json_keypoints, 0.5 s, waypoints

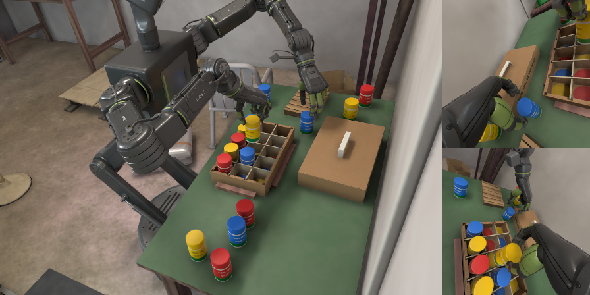R 385 -43 171, 0 0 -100, 69 72 -1, 40, tips 15 18 124, 24 73 126, 7 73 125, -10 43 56, -22 42 51. L 507 155 107, 0 -1 -100, -71 70 -1, 56, tips 15 -11 125, 24 -82 125, 6 -82 125, -10 -40 66, -21 -39 59. Base. Camera 750 -857 821, -39 65 -65, 89 44 -10
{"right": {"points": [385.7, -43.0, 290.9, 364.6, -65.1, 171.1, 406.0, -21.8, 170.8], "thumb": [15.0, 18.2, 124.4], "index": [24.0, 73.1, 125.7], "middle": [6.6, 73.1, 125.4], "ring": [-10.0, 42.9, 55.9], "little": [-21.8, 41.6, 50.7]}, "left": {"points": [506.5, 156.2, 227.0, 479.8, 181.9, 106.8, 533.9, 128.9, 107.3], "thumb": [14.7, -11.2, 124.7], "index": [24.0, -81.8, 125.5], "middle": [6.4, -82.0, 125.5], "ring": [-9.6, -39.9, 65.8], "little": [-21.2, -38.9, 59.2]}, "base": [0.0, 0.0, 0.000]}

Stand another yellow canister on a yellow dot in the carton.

{"right": {"points": [386.7, -39.2, 283.3, 370.5, -55.4, 163.4, 402.0, -23.3, 163.2], "thumb": [16.3, 36.0, 121.4], "index": [22.6, 63.8, 124.3], "middle": [6.5, 64.5, 123.1], "ring": [-10.1, 43.2, 55.7], "little": [-21.4, 41.6, 50.7]}, "left": {"points": [506.7, 154.9, 223.2, 479.9, 181.8, 103.3, 533.5, 128.3, 103.2], "thumb": [14.8, -11.3, 124.7], "middle": [6.4, -81.9, 125.5], "ring": [-9.7, -39.8, 65.8], "little": [-20.9, -38.9, 59.2]}}
